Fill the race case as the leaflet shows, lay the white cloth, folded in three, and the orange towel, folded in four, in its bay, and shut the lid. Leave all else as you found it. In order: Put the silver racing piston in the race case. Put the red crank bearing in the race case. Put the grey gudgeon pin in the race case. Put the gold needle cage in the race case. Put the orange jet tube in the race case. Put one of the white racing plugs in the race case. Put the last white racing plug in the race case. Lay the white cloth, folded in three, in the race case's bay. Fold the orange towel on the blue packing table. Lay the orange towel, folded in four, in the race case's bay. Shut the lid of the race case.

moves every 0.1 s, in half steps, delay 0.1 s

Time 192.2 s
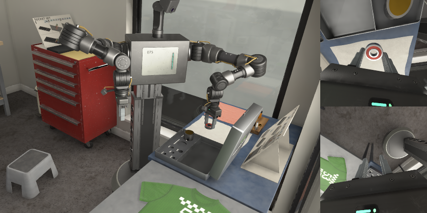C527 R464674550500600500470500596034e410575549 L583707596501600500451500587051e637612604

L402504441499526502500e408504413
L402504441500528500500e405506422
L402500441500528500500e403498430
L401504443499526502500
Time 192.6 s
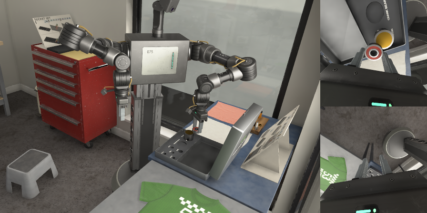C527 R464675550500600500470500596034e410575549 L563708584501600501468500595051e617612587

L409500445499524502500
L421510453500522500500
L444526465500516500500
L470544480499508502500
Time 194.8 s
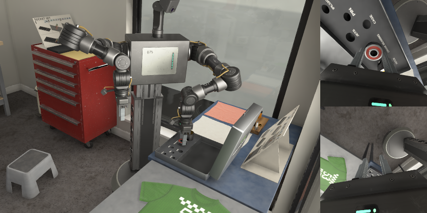C527 R464674550500600500470500596034e410575549 L548721573500600500484500599051e601623580

L500510500
L500512500
L500512500e498502499
L499510502
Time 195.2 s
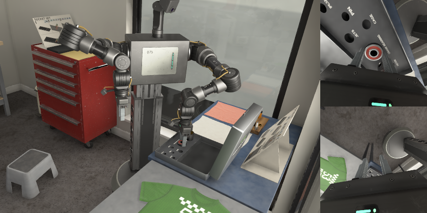C527 R464674550500600500470500596034e410575549 L548723573500600500484500599051e600625580

L500500500
hold
hold
hold
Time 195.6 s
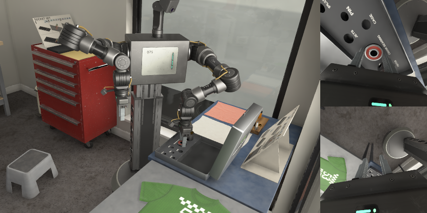C527 R464674550500600500470500596034e410575549 L548724573500600500484500599051e600624580

hold
hold
L500500500500500500511
hold
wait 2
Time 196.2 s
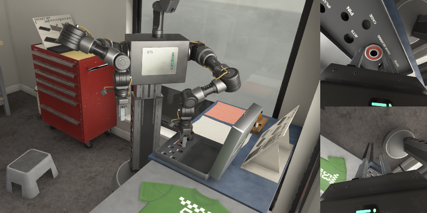C527 R464674550500600500470500596034e410575549 L548724573500600500484500599062e600625580

L499498502
L499486502
L502468501
L504446502
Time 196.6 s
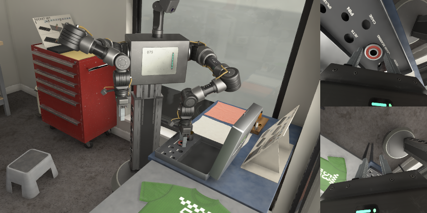C527 R464674550500600500470500596034e410575549 L548721573500600500485500599062e601622580

L507430504500498500469
L525432513500492500500
L550444525500486500500
L574464540502482501500
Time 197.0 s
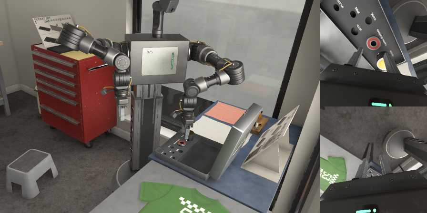C527 R464674550501600500470500596034e410575549 L553708576500600499479501598046e607613582

L592484549502478501500
L599496553500476500500
L601498554501474498500
L599496553501476498500e589492577
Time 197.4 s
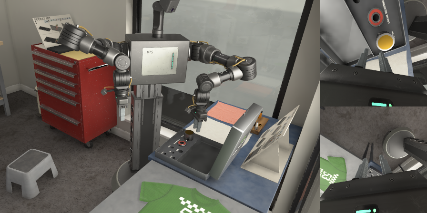C527 R464674550500600500470500596034e410575549 L572705586500600499463501593031e626611594

Re500500500 L599496553502476501500e590490588
L601496554502474501500
L602496552500474500500
L601502554501474498500
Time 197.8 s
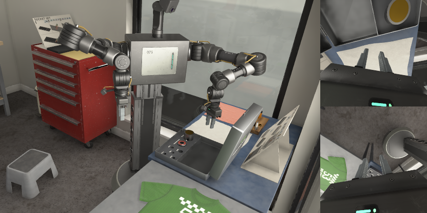C527 R464674550501600500470500596034e410575549 L593705597500600500448500585031e645610614

L599498553500476500500
L599496553500476500500
L601496554500474500500e547496632
L601496554501474498500
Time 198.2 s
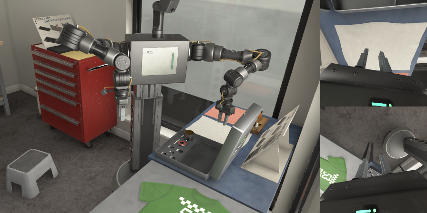C527 R464674550501600500470500596034e410575549 L613704607499600500433500574031e657610641

L599496553501474498500
L601496554501476498500
L600498551500476500500
L599498553500476500500
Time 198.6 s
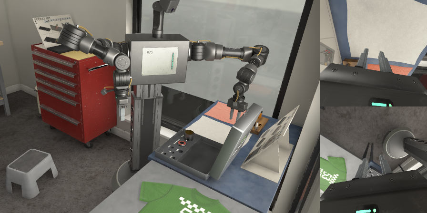C527 R464674550500600500470500596034e410575549 L633703618500600500421500562031e661612667

L601498554500474500500
L599496553501474498500
L600496551501474498500
L598496550501476498500
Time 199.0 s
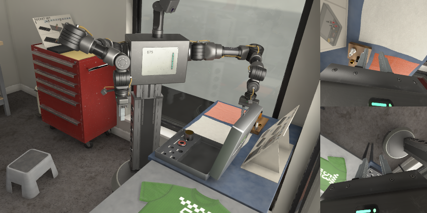C527 R464674550500600500470500596034e410575549 L654703629499600500411499546031e660615685

L591498546499476497500
L574504540501480498500
L554510530501486498500
L532520516
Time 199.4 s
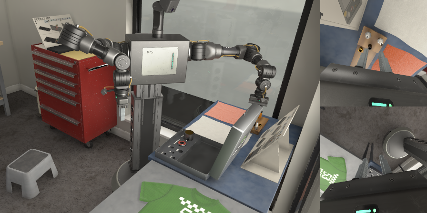C527 R464674550500600500470500596034e410575549 L670704637500600500406500534031e658616693

L512526506500496500500
L503520499
hold
hold
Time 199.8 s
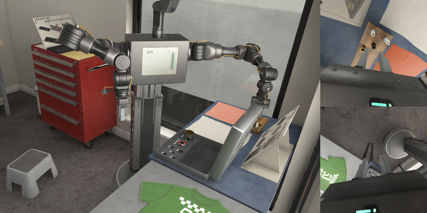C527 R464674550500600500470500596034e410575549 L671708638499600500405499532031e658617692

hold
hold
L498512499
L498526499
L500536500
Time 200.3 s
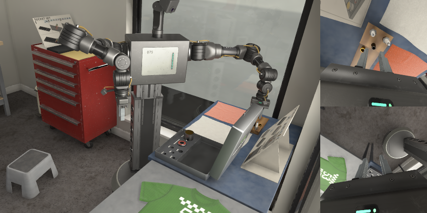C527 R464674550500600500470500596034e410575549 L671710638500600500405500532031e658617691

L500540500
L500540500
L500538500
L498532499
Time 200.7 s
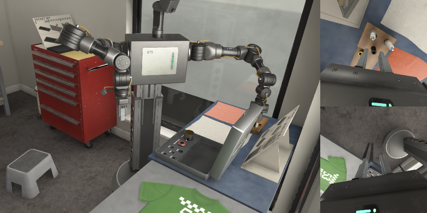C527 R464674550500600500470500596034e410575549 L671718638499600500405499532031e659617688

L500524500
L500514500
hold
hold
